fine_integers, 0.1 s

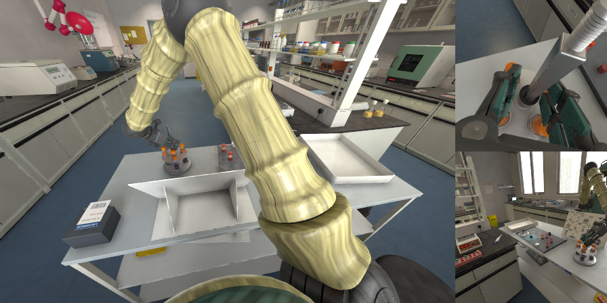R 850 -230 162, 30 -62 -72, -90 -44 -1, 39. Base. Head -37 36. Camera 120 -53 607, 65 -49 -59, -60 -80 0
84962,-23001,16220,22019,-13855,8875,3915,0,0,0,-6461,6270

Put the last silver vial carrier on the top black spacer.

84963,-22886,16388,22016,-13843,8856,3912,10,0,-1,-6454,6271
